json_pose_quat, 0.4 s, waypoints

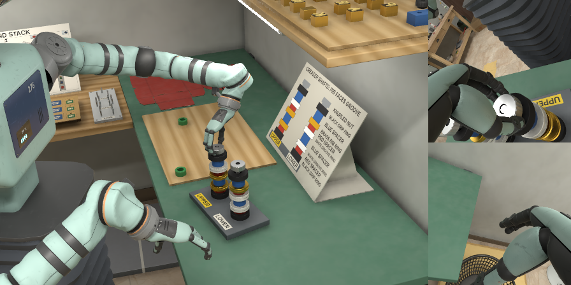R 440 -221 1057, 0 35 -94, 100 0 0, 81, tips 13 -10 103, 18 89 104, 3 90 105. L 443 310 981, 0 0 -100, 48 88 0, 32, tips 18 -15 104, 20 -59 105, 4 -60 106. Base. Camera 643 -1045 1765, -13 86 -49, 99 12 -6
{"right": {"position": [0.440, -0.221, 1.057], "rotation": [0.124, -0.698, -0.695, -0.124], "gripper": 0.081, "thumb": [0.013, -0.010, 0.103], "index": [0.018, 0.089, 0.104], "middle": [0.003, 0.090, 0.105]}, "left": {"position": [0.443, 0.310, 0.981], "rotation": [0.002, -0.248, -0.969, 0.001], "gripper": 0.032, "thumb": [0.018, -0.015, 0.104], "index": [0.020, -0.059, 0.105], "middle": [0.004, -0.060, 0.106]}, "base": [0.000, 0.000, 0.000]}

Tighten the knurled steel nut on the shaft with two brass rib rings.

{"right": {"rotation": [0.118, -0.698, -0.696, -0.120]}, "left": {"position": [0.445, 0.309, 0.981], "rotation": [0.003, -0.040, -0.999, -0.002], "gripper": 0.040, "thumb": [0.017, -0.010, 0.104], "index": [0.020, -0.064, 0.105], "middle": [0.005, -0.066, 0.106]}}
